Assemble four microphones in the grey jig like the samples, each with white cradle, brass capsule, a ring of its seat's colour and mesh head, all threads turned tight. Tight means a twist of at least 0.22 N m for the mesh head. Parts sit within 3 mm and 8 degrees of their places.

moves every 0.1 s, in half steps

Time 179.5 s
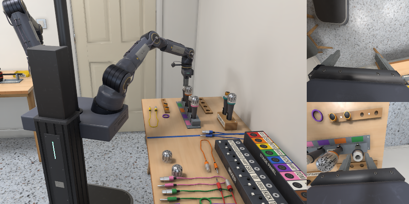C522 R556649675500600500493500600044e498564630 L323613671500600500403500526110e331518602

hold
R499498498
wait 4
R499486498500498500500
R491478496500494500500
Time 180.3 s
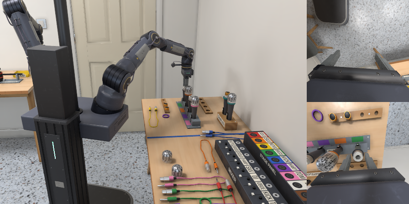C522 R556648674500600500493500600044e497563630 L323613671500600500403500526110e331518602

R465484490500488498500
R439504481500482498500
R420524474500476500500
R418540474500474500497
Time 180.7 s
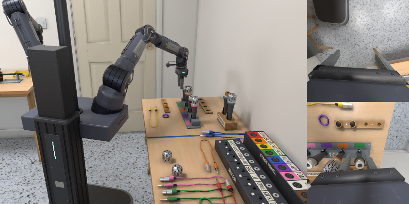C522 R545648671500600500481500598044e490554628 L323613671500600500403500526110e331518602

R420548474500474500500
R422550475500474502500
R428552476500476502500
R435552480500478500500
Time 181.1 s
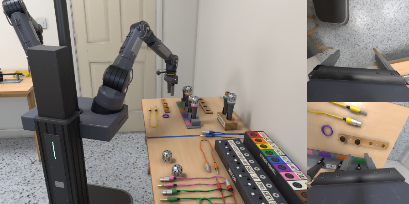C522 R529659667500600500463500593041e484549628 L323613671500600500403500526110e331518602

R458542486500484500500
R477530492500490500500
R495514495
R499504498
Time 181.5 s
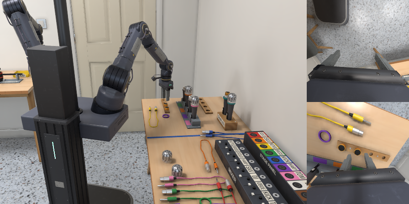C522 R523666665500600500455500589041e482550629 L323613671500600500403500526110e331518602

hold
hold
hold
R500508498
R501520496
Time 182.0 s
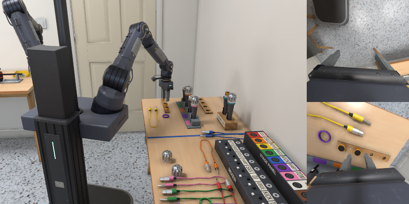C522 R523667665500600500455500589041e483551629 L323613671500600500403500526110e331518602

R501536496
R500544498
R500540498e506530516
R500528498e503524513
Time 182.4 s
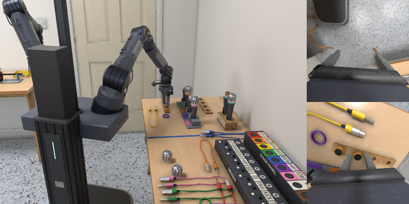C522 R523676665500600500455500589041e485556632 L323613671500600500403500526110e331519602

R500514498
hold
hold
R500498498500500500473
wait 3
